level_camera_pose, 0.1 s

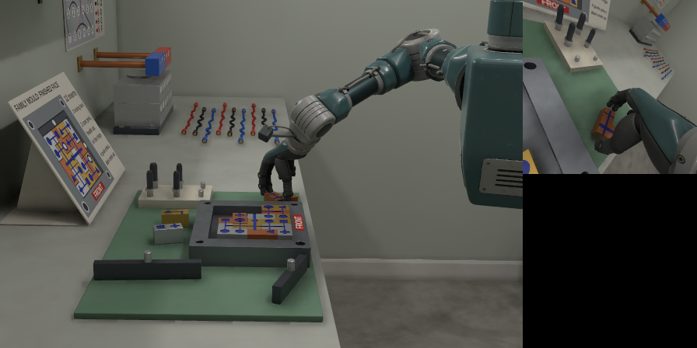R 44 485 1466, 0 100 1, -51 -1 86, 69, tips 15 4 125, 24 88 126, 6 87 125, -10 40 66, -21 39 60. Base. Camera 1382, 1 29 96, 100 -2 0
R511621617500600501449499586069t500500500i500500500m500500500r500500500l500500500 B500500500

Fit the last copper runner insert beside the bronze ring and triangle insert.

R511622617499600501449499586062t500502500i500497500m500495500
